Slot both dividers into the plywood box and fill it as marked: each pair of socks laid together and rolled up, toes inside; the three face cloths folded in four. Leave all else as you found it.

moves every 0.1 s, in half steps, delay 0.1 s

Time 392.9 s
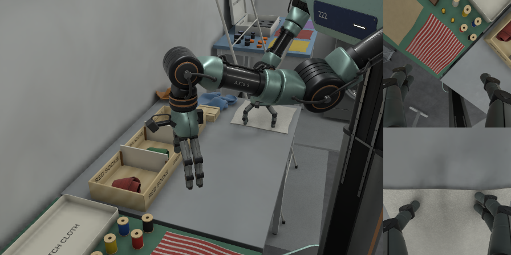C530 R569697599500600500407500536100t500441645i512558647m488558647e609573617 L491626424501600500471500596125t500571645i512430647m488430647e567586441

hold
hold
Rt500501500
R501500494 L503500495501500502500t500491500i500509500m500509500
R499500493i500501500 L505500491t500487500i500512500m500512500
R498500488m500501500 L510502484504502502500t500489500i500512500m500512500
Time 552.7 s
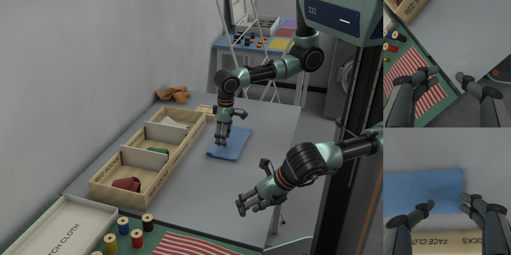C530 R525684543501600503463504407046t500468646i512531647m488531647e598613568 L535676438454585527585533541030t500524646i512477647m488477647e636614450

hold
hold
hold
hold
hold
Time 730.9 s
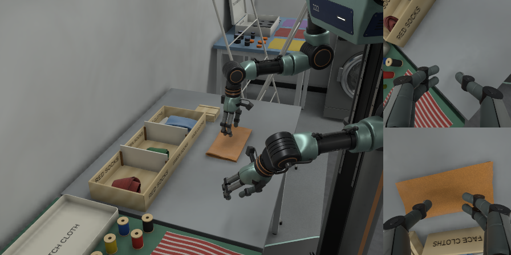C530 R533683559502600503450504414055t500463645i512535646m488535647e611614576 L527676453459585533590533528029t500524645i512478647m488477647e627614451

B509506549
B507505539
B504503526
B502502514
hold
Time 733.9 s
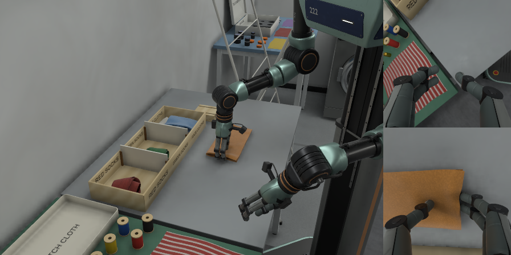C530 R526697543503600507464508407043t500470645i512530646m488530646e594614567 L536676436454585527585533542029t500524645i512478647m488477647e636614449

R505500509502500499500t500515496i500487497m500487497
R505498509t500511497i500490498m500490498
R504498507503500500500t500508498i500492499m500492499
Rt500506499i500493499m500493499
R504500505503500500500t500505499i500494499m500494499
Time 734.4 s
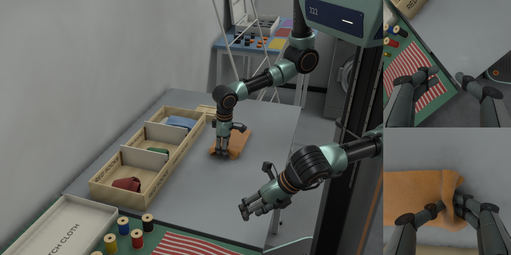C530 R526697545503600509464509407008t500489641i512514643m488514643e595614568 L536676436454585527585533542029t500524645i512478647m488477647e636614449

R504500507i500495500
R504500507503500497500t500505499i500494499m500495499
R504498507506500498500t500506499i500494499
Rt500507498i500493498m500495499
R504500505504500499500t500507498m500494499
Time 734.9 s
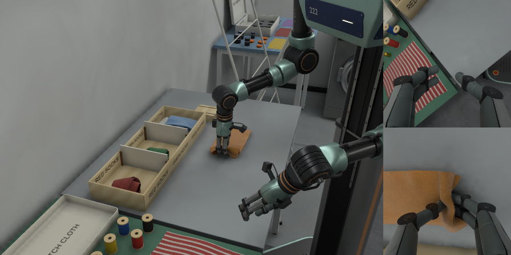C530 R527697546505599512464513408004t500490642i512511644m488510644e594614567 L536676436454585527585533542029t500524645i512478647m488477647e636614449

Rt500508497i500492498m500493498
R504500505
Ri500492498m500493498
R502500506497500500500t500509497
R502500506496500501500m500493498
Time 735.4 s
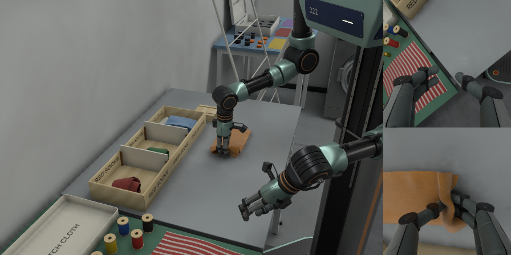C530 R527697547505599513464514408003t500490643i512510645m488509645e594614567 L536676436454585527585533542029t500524645i512478647m488477647e636614449

R504500505494500502500i500492497m500492497
R503500503494500502500t500510496i500491497
Rm500491497
R503502503498500501500
Ri500490497
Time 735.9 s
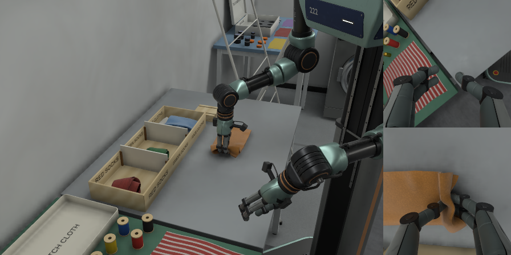C530 R527697548504599510464510407002t500491643i512510645m488510645e595614570 L536676436454585527585533542029t500524645i512478647m488477647e636614449

Rt500510495
Rm500491496
Rt500511495
hold
Ri500490496
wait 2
R503496503
R503488503498500501500
R503480503496500501500
R501472504494500502500m500490496
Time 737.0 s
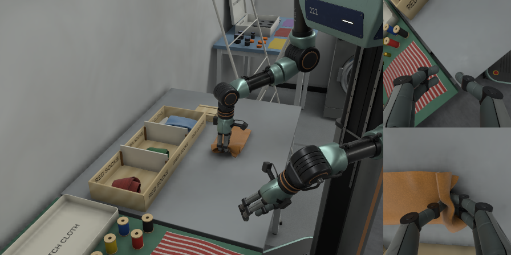C530 R528696548503600509464509407001t500491643i512510645m488509645e596614570 L535676436454585527585533542029t500524645i512478647m488477647e636615449

R502470506
R505474506494500502500
R504476507494500502500
R505478512494500502500
R507480515493500504500
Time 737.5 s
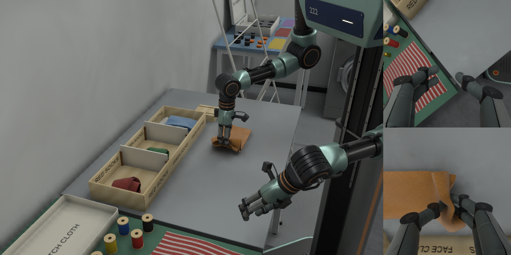C530 R528688550501600503464503407001t500491643i512509645m488509645e599612577 L536676436454585527585533542029t500524645i512478647m488477647e636614449

R507482518491500505500
R509482521488500505500
R511484522488500505500
R511486522488500505500
R509488521488500505500
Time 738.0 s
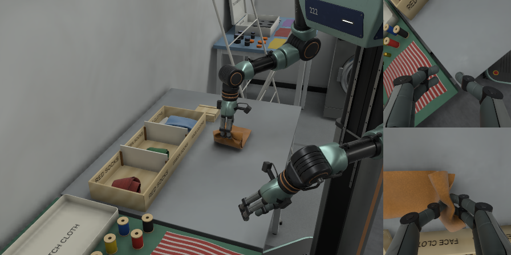C530 R530684554497600494464494407001t500491643i512509645m488509645e602609588 L536676436454585527585533542029t500524645i512478647m488477647e636614449

R511490522488500505500
R510492525488500505500
R512492527485500504500
R513494528484500506500
R513494528484500506500
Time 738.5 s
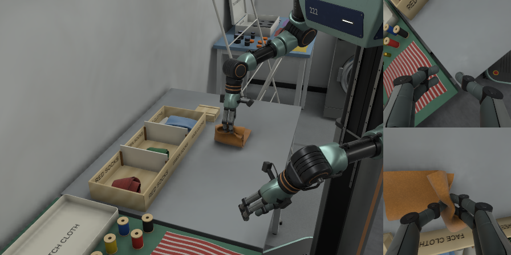C530 R532682561493598482465481408001t500492643i512509645m488509646e602600605 L536676436454585527585533542029t500524645i512478647m488477647e636614449

R510494525487500506500
R507496518491500505500
R506498511493500504500
Ri500490496
hold
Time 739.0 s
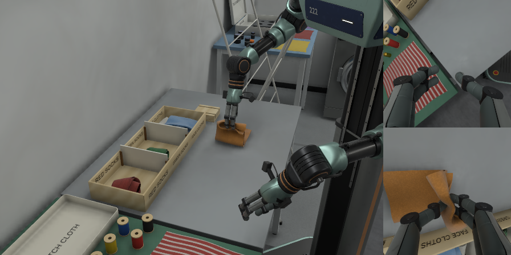C530 R534681566489596473466471411001t500492643i512509645m488509646e601590619 L536676436454585527585533542029t500524645i512478647m488477647e636614449

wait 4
R502500499
hold
hold
hold
R503500503498500501500
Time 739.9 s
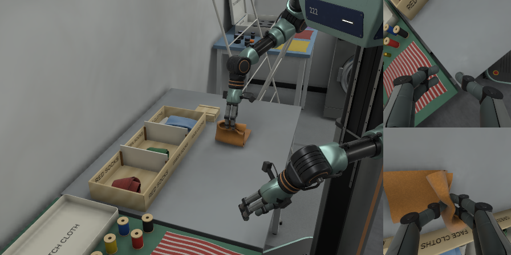C530 R534681565489596473466471411000t500492643i512509645m488509646e601590619 L536676436454585527585533542029t500524645i512478647m488477647e636614449

R505502509494500502500
R507504515490500503500
R511506519488500505500
R511508522484500506500
R512508524482500507500
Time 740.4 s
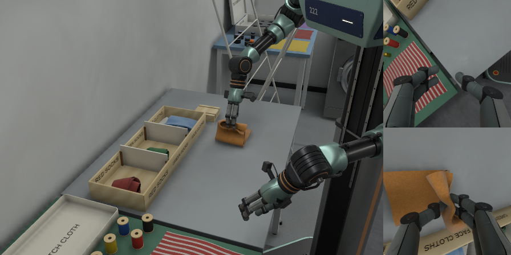C530 R536683569487593465467463413000t500492643i512509645m488510646e600586623 L536676436454585527585533542029t500524645i512478647m488477647e636614449

R512508524484500506500
R511510522485500507500
R511510522485500507500
R509512521485500507500
R509514521485500504500
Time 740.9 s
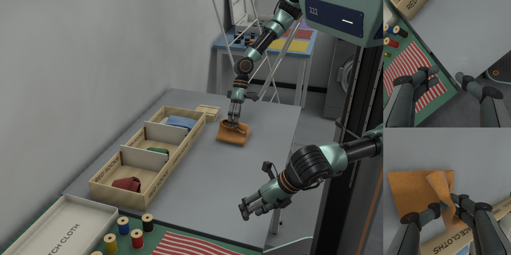C530 R538686575482586452469448420000t500492643i512510646m488510646e599580628 L536676436454585527585533542029t500524645i512478647m488477647e636614449

R509514521485502504500
R508512519487500506500
R508510516488500507500
R505508512491500505500
R504504507494500502500
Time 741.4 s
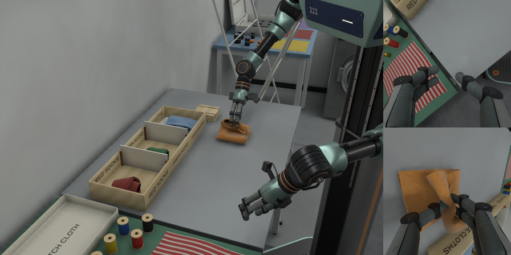C530 R540689580477578441472437428000t500493643i512510646m488510646e600581627 L536676436454585527585533542029t500524645i512478647m488477647e636614449

R501500502497500503500
hold
hold
R502502499496500501500
R500504497494500502500t500509496i500490496
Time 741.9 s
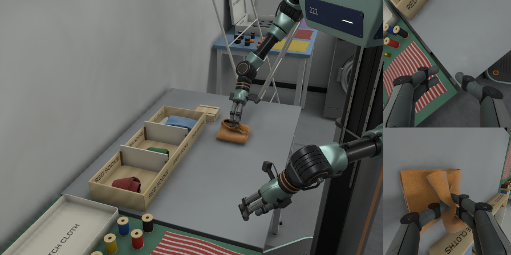C530 R540690580476576439473435429000t500493642i512510646m488510646e600582626 L536676436454585527585533542029t500524645i512478647m488477647e636614449

R501504494493500504500t500506498i500493497m500493497
R499502493493500504500t500497501i500501499m500500499
R499500493496500501500t500491503i500505501m500505501
R499498493t500490503i500506501m500506500
R501496494t500488502i500509501m500509500
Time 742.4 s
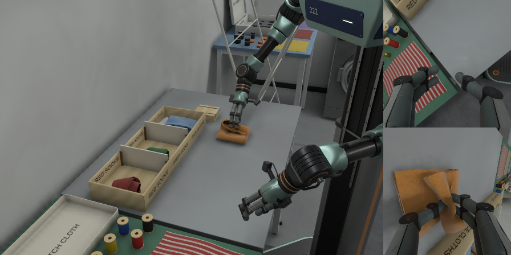C530 R539691579475572436474431432008t500488644i512513646m488512646e600584624 L536676436454585527585533542029t500524645i512478647m488477647e636614449

R499496496t500494501i500505500m500505500
R499496496502500499500t500495500i500506500m500506500
R498494494t500497500
R499494493503500500500t500496500i500505500m500505500
R501494494t500496500
